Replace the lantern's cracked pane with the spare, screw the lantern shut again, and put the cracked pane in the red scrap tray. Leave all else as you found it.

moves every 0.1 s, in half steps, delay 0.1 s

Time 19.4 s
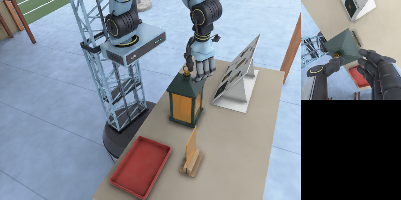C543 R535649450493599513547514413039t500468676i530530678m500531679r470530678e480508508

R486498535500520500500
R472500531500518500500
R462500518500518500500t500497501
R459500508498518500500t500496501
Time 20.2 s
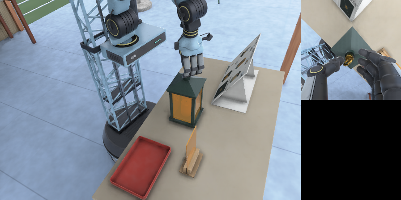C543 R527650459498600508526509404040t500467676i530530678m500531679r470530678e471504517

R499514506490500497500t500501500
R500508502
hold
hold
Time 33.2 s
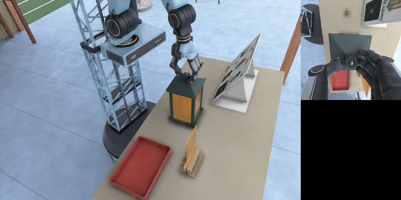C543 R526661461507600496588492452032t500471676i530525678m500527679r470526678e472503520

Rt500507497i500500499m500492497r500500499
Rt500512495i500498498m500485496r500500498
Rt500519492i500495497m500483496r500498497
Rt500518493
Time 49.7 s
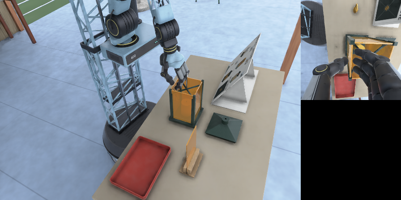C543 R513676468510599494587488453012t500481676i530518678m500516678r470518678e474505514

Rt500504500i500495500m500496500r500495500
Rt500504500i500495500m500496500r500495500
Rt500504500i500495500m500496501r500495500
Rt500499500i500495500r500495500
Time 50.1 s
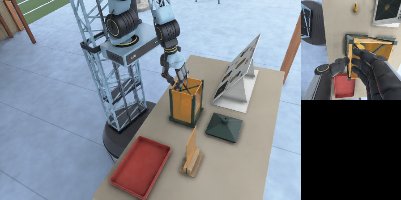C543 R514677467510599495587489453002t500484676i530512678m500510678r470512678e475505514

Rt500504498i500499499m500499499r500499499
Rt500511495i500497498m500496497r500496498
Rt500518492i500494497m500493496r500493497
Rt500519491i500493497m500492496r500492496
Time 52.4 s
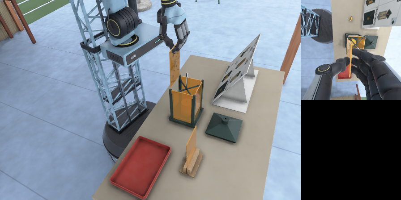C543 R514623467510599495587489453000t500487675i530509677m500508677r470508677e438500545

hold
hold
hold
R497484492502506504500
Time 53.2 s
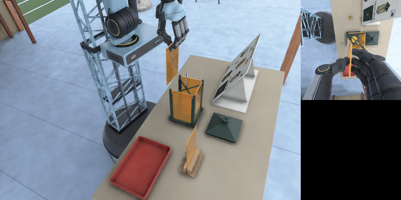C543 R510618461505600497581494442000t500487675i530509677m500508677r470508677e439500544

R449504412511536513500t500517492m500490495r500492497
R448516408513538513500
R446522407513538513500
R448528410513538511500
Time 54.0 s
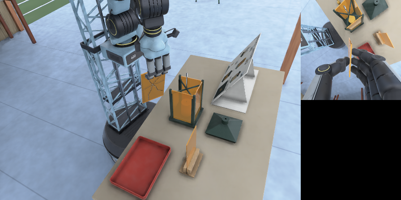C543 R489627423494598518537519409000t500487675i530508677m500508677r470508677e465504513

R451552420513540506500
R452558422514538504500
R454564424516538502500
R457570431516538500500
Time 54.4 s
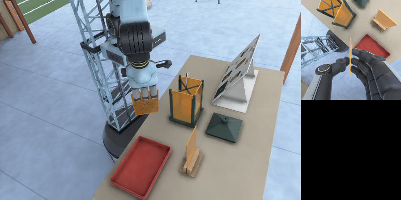C543 R479639406497595531509531405000t500487675i530508677m500508677r470508677e475514489

R457576435514538500500e512574391
R460582443514540498500
R467586450514538498500
R474588461515536496500
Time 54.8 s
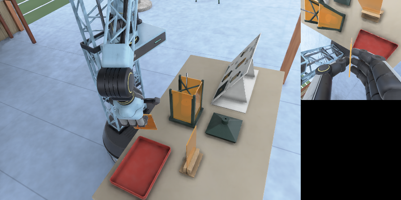C543 R470656393508591542482542411000t500486675i530508677m500508677r470508677e478530464

R481586472513534495500
R488574483511530495500
R493558491507522495500
R496540498504516496500
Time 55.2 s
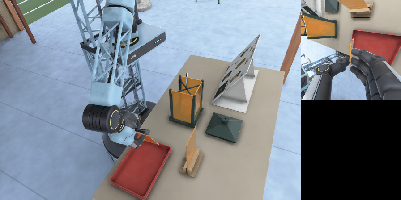C543 R467673387521586547464551422000t500486675i530508677m500508677r470508677e475546447

R500524500502510498500
R500512500
hold
hold
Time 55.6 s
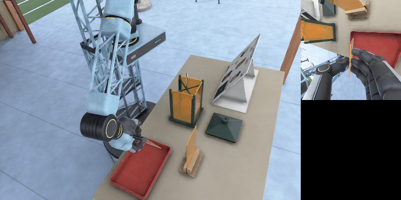C543 R467678387525585547460553425000t500486675i530508677m500508677r470508677e473550443

hold
hold
R505510509502502498500
R510522515504502496500
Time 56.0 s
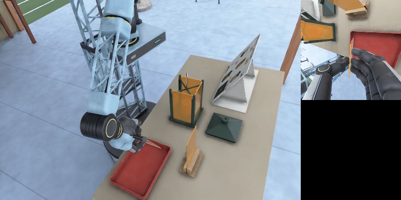C543 R467678387525585547460553425000t500486675i530508677m500508677r470508677e473550444

R512528515506500497500
R509526511
R502526502504500498500
R495524491
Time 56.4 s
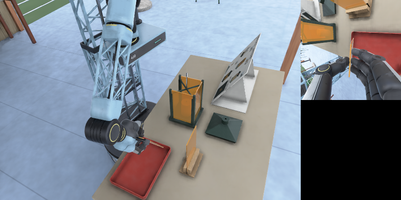C543 R469684390526583549461556427000t500486675i530508677m500508677r470508677e473552442

R486526478504500496500
R483526470504500496500
R479528468504500496500
R481528468504500496500
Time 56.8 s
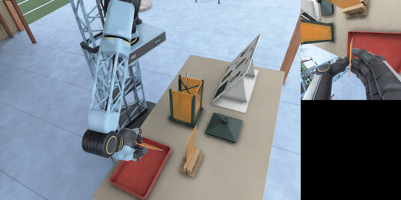C543 R466690385528581552462559429000t500486675i530508677m500508677r470508677e471560436

R483530468504500496500
R483530468504502496500e487554470
R483534470504502498500e487556470
R483538472504500498500
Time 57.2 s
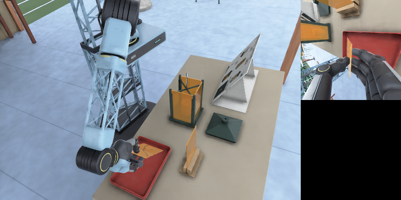C543 R463696378530578555463562431000t500487675i530508677m500508677r470509678e467571429

R485540474504500498500
R486540478502500498500
R490538483
R490536485
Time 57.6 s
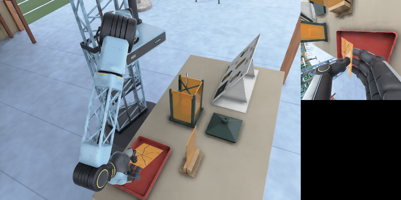C543 R459705372530576557464565433000t500487675i530509678m500509677r470509678e463583423

R491530487
R495522491
R498510496t500516493m500487494
hold
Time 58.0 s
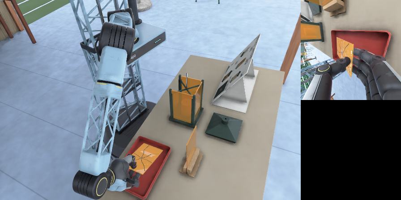C543 R458711370530576557464565433000t500488674i530510678m500510678r470510678e461590421

hold
R500498500
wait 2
R500502500t500508497i500495498m500493497r500495498
R502506502t500501500i500499500m500499500r500499500
R502510502t500499500i500501500m500501500r500501500
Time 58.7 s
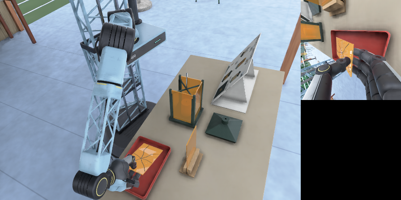C543 R458711370530576557464565433000t500487674i530510678m500510678r470510678e461590421

R500514502t500499500
R500514500t500499500i500500499m500500499r500500499
R500516500t500498500i500500499m500500499r500500499
R500516500t500494500i500504499m500504499r500504499
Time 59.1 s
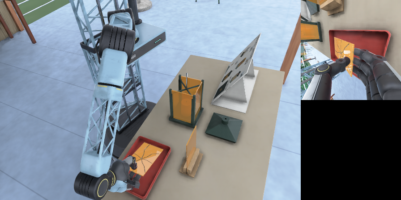C543 R458714370530576557464565433003t500486675i530512679m500513679r470512679e461592420

R500516500t500488500i500511499m500510499r500511499
R502514502496500502500t500484501i500513499m500513499r500513499
R502514504494500503500t500486501i500516499m500516499r500516499
R504510504494500503500i500512500m500515499r500509500
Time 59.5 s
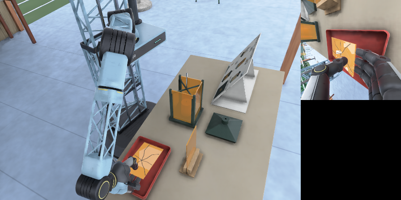C543 R458717370530577556464564432022t500476675i530522678m500521678r470522678e461594420

R501510506493500505500t500496500i500508500m500512499r500504500
R501508506491500505500t500499500i500502500m500503500
R503508506489500505500i500498500m500502501r500499500
R504508504491500505500m500500502
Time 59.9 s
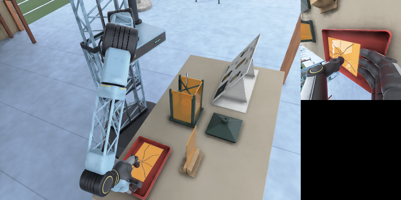C543 R459719371527581552462559429042t500468676i530533678m500533676r470531678e464590421

R504504504491500505500i500497500m500499501r500498500
R502502502487500509500m500498501
R500500500481500510500i500498500m500497500r500498500
R502502500478500514500i500498501m500497500r500498500
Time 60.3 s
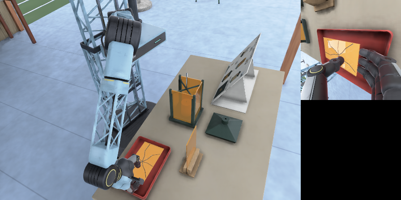C543 R459721372524586545459551424041t500468676i530531678m500533678r470531678e468585423

R500502500476500513500e542456525
R498504500476500513500
R498502500479500512500r500501500
R500500498487500509500r500501500
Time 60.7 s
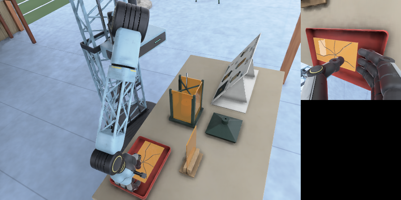C543 R459722371516594530455534417039t500468676i530529679m500530678r470529678e475576428

Ri500500499
hold
Ri500501500
R500496500
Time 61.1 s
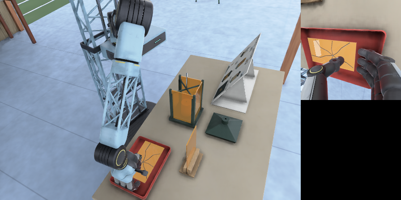C543 R459722371513596524454527415039t500468676i530529678m500530678r470530678e477573430

R500484500
R500464500500498500500
R504438500498488502500
R510420503496474502500
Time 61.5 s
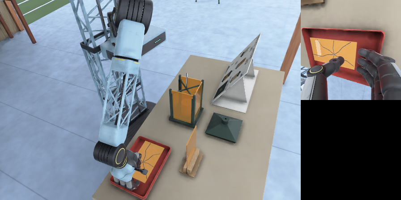C543 R459719371513596524455527415039t500468676i530530678m500530678r470530678e477571431

R525408507492462503500
R539406510490452503500
R553408512490448503500
R563414513490448503500
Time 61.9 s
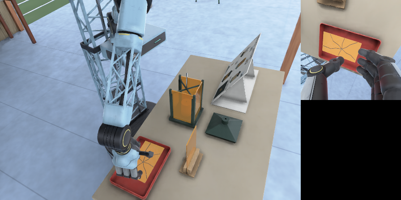C543 R463700372505598520478521405039t500468676i530530678m500530678r470530678e481556441

R571418516488448501500
R575422516488448501500e528438572
R578428519488448499500e523444569
R584436519488450497500
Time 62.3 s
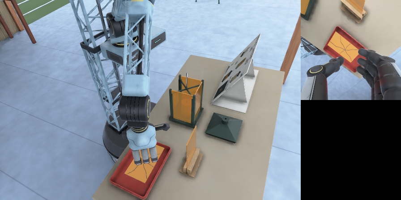C543 R477682375498599511516511402039t500468676i530530678m500530678r470530678e487540456

R584440519491450495500
R586442520491448495500
R590450520491448493500
R592456520491450493500
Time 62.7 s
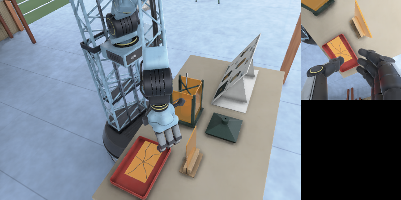C543 R496669380499600502552502415039t500468676i530530678m500530678r470530678e488530470

R588468520491452491500
R584480519493458491500
R567498515495464491500
R551514512497472494500
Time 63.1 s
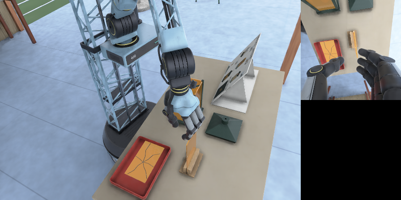C543 R515662384505600496579494438039t500468676i530530678m500530678r470530678e487524477

R527522507498480496500
R512520503498488496500
R502512500498494496500
hold
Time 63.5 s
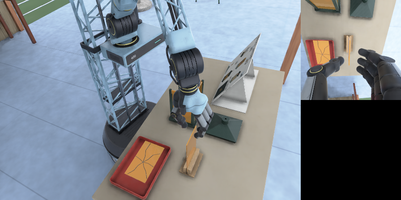C543 R522665386509600495587490452039t500468676i530530678m500530678r470530678e487525475

hold
hold
hold
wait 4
R500512500t500503500i500496500m500497500r500497500
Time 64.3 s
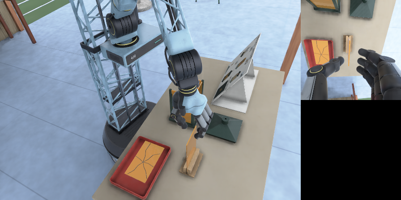C543 R522666386510599495588489453039t500468676i530530678m500530678r470530678e486525475

R502528502t500506500i500493500m500494500r500493500
R502542502t500509500i500494500m500491500r500490500
R500548502t500504500i500494500m500495500r500495500
R500542502500502500500t500504500i500494500m500495500r500495500
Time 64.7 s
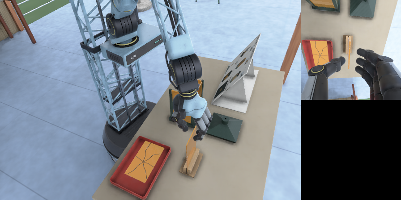C543 R522671386510599495588489453029t500473676i530524678m500525678r470524678e487527473

R500532502t500504500m500496500r500497500
R500522502t500504499i500498499m500498499r500497499
R500516500t500501500i500499500m500499500r500499500
R500508500
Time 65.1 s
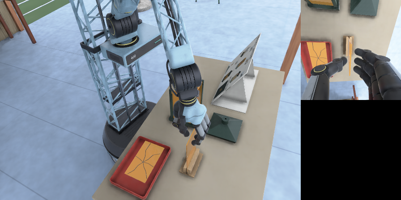C543 R522678386509599495587489452019t500477675i530519678m500520678r470519678e489530469

Rt500506498i500496499m500497499r500497499
Rt500500501i500499500m500499500r500499500
Rt500501500i500499500r500499500
Rt500499501
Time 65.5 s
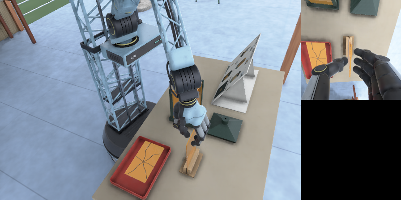C543 R522679386510599495587489452016t500479675i530517678m500519678r470518678e489531469

Rt500503500i500496500m500497500r500496500
Rt500504500i500495500m500496500
Ri500495500m500496500r500496500
Rt500504500i500495500m500496500r500496500
Rt500504500i500495500m500496500r500496500
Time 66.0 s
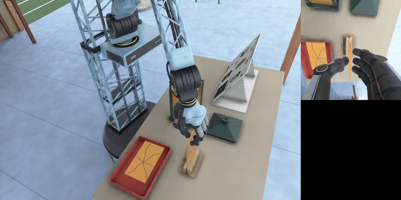C543 R522679386510599495587489452009t500483675i530513678m500515678r470514678e489531469

Ri500495500m500496500r500496500
Rt500504500i500496500m500496500r500495500
Rt500499500i500500499m500496500
Ri500500499m500496500r500501500
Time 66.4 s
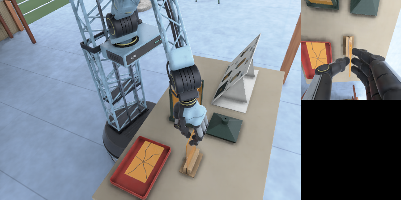C543 R522679386510599495587489452002t500485676i530509679m500510678r470510678e489531469

Rt500507497i500495498m500498499r500497498
Rt500515494i500491497m500496498r500494497
Rt500520491i500489496m500493496r500490496
R500498500t500518492
R500486500i500489496
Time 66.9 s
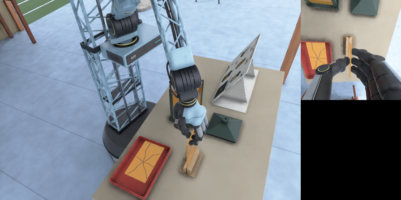C543 R522679386510599495587489452000t500487675i530508678m500509678r470509678e489531469

R500472500
R498458500
R498448500e499480526
R500450500e499480526
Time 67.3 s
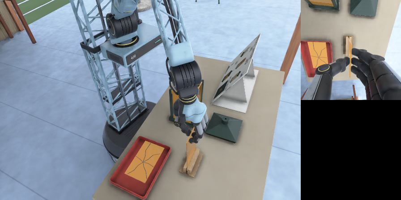C543 R522674386510599495587489452000t500487675i530508678m500509677r470509678e488528471

R502456502
R500470500
R500480500
hold
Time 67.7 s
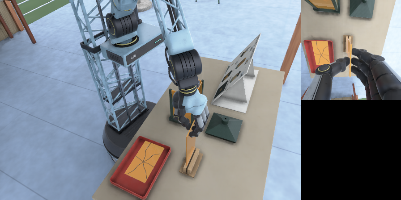C543 R522666386510599495587489452000t500487675i530508678m500509677r470509678e487525476

hold
hold
R500498500
R500494500
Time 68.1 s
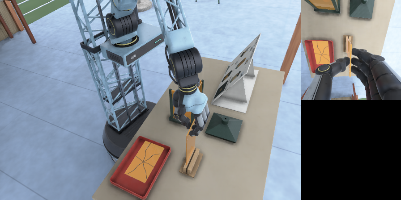C543 R522665386510599495587489452000t500487675i530508678m500509677r470509678e487525476

R500480504
R499460512
R497438528
R495420542
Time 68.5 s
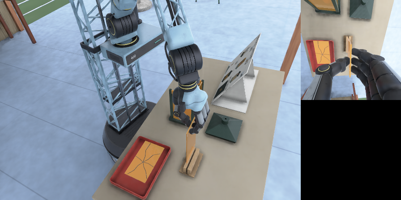C543 R522660387510599495587489452000t500487675i530508678m500509677r470509678e486523479

R494412554
R495408560
R494410568
R492412572
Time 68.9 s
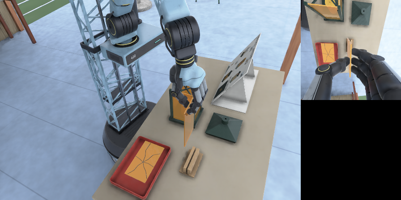C543 R521643398510599494587489452000t500487675i530508678m500509677r470509678e479513493

R492416576
R492418576
R493420578i500489495
R493422582
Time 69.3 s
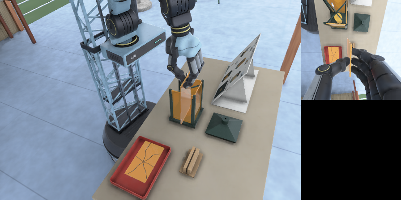C543 R519625414510599494587488452000t500487675i530508678m500509677r470509678e468504511

R492424586502500502500
R492428588
R492434592
R491442596
